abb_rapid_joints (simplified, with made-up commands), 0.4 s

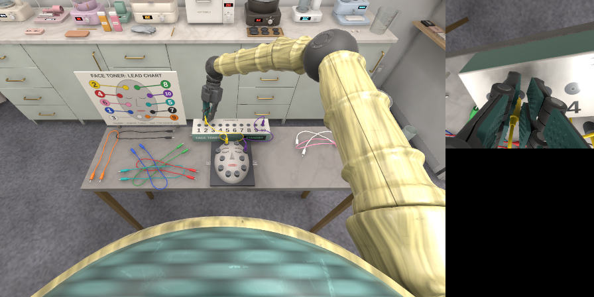R joints 95 6 50 61 -43 -66 -115, 844 66 96, -29 17 -94, -50 -87 0, 11. Torso joints 788. Base. Camera 123 -1 808, 60 0 -80, 0 -100 0
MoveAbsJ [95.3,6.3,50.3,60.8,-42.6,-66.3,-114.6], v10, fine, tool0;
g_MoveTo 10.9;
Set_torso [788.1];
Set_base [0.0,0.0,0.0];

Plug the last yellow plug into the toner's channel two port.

MoveAbsJ [94.4,6.0,49.9,60.2,-42.8,-65.7,-114.9], v30, fine, tool0;
g_MoveTo 5.9;
